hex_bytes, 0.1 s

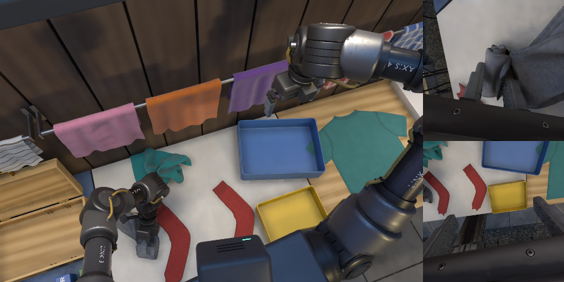R 199 677 413, 0 100 0, 92 0 39, 110. L -244 1254 127, -12 73 -68, 12 69 72, 25. Camera 1284, 0 91 42, 100 0 0

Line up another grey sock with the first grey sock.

8008008008008008000008067FE7CB7C57FD801A71
